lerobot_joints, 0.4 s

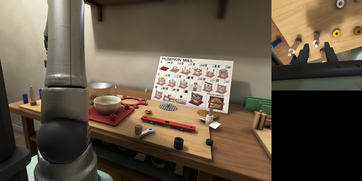R joints -31 19 25 95 -9 68 73, 354 388 933, 0 0 -100, -26 -97 0, 38. Torso joints 358. Base. Camera -199 -274 1117, 89 37 -26, 39 -92 5
{"j1.pos": -30.9, "j2.pos": 19.1, "j3.pos": 25.4, "j4.pos": 94.7, "j5.pos": -8.6, "j6.pos": 68.0, "j7.pos": 73.4, "grip.pos": 35, "t1.pos": 357.7, "forward.pos": 0.0, "left.pos": 0.0, "turn_left.pos": 0.0}

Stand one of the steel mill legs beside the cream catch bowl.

{"j1.pos": -31.4, "j2.pos": 21.0, "j3.pos": 24.8, "j4.pos": 98.2, "j5.pos": -9.7, "j6.pos": 62.6, "j7.pos": 74.1, "grip.pos": 35, "t1.pos": 357.8, "forward.pos": 0.0, "left.pos": 0.1, "turn_left.pos": 0.0}
